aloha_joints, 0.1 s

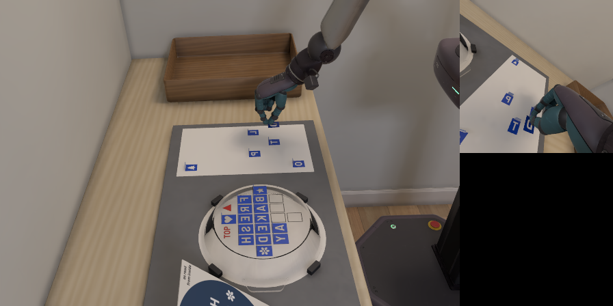R joints -4 45 -7 113 -2 -19 9, 568 -11 75, 7 -1 -100, 99 -10 7, 0, tips 15 41 124, 16 53 125, 6 43 69, -10 40 62, -21 40 55. Torso joints 756. Base. Camera 636 947 750, 3 -77 -63, -100 0 -4
[-0.077, 0.790, -0.130, 1.974, -0.037, -0.331, 0.164, 0.00, 0.015, 0.041, 0.124, 0.016, 0.053, 0.125, 0.006, 0.043, 0.069, -0.010, 0.040, 0.062, -0.021, 0.040, 0.055, 0.756, 0.000, 0.000, 0.000]

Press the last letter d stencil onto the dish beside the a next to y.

[-0.335, 0.757, -0.244, 1.962, 0.159, -0.253, 0.151, 0.00, 0.015, 0.047, 0.122, 0.017, 0.047, 0.123, 0.006, 0.043, 0.066, -0.010, 0.040, 0.059, -0.021, 0.040, 0.053, 0.756, 0.000, 0.000, 0.000]
